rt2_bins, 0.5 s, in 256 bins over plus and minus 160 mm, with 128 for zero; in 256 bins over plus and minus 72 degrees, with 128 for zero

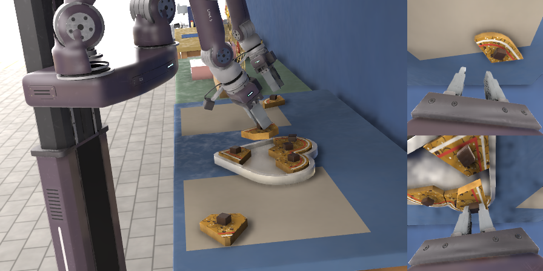R 392 85 98, 37 35 -86, -70 72 0, 21. L 321 562 80, 49 -1 -87, 0 100 -1, 44. Base. Camera 744 -1195 498, -36 88 -31, 93 35 -9

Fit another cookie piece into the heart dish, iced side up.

0 121 141 107 127 128 124 204 103 164 110 128 127 119 136 128 128 128
